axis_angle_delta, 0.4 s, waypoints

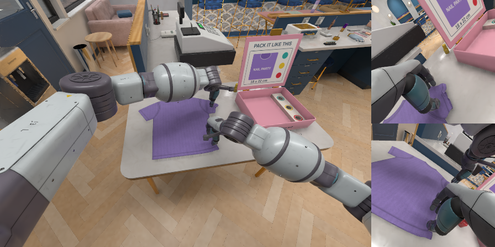R 582 -171 40, 0 -1 -100, 100 5 0, 31, tips 21 32 153, 30 84 155, 6 84 154. L 834 -224 56, 1 -2 -100, -94 34 -2, 40, tips 21 -28 153, 30 -88 154, 6 -88 154. Base. Head -5 50. Camera 200 -7 622, 64 -6 -77, -9 -100 0

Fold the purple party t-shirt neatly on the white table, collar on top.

right position: 0.0 0.0 -0.2; rotation: 0.71 -0.06 -0.71 0.7; gripper: 4.1; thumb: 0.1 -0.6 0.0; index: -0.1 0.7 0.0; middle: 0.0 0.6 0.0
left position: 0.0 -0.2 -0.6; rotation: 0.81 -0.05 0.59 0.8; gripper: 5.1; thumb: 0.0 0.8 0.0; index: 0.0 -0.7 0.0; middle: 0.0 -0.7 0.0
base: 0.0 0.0 0.0
head: 0.1 0.0
